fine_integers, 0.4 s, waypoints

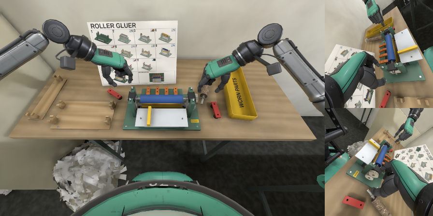R 448 -182 934, -1 1 -100, -1 100 1, 34, tips 15 13 125, 15 81 126, 6 44 74, -10 40 66, -22 39 60. L 468 158 956, 1 -2 -100, -33 95 -2, 26, tips 15 -19 124, 15 -75 125, 6 -44 74, -10 -40 66, -22 -39 60. Base. Head 0 50. Camera 122 0 1299, 55 0 -83, 0 -100 0
44830,-18193,93412,118,-31303,-170,3435,1516,1325,12460,1505,8139,12589,600,4382,7410,-973,4008,6581,-2154,3932,5957,46848,15803,95608,-5191,30948,-364,2584,1507,-1855,12389,1527,-7517,12528,630,-4361,7438,-987,-4021,6614,-2157,-3877,5975,0,0,0,23,8784

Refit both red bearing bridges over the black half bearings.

44649,-21787,91116,260,-31301,-296,2755,1508,1785,12465,1507,7528,12587,603,4390,7336,-976,4022,6586,-2142,3860,5888,49142,18715,91487,-8039,30247,-378,2627,1520,-1823,12380,1543,-7571,12499,629,-4373,7447,-995,-4100,6615,-2144,-3883,5975,-9,5,0,28,8774
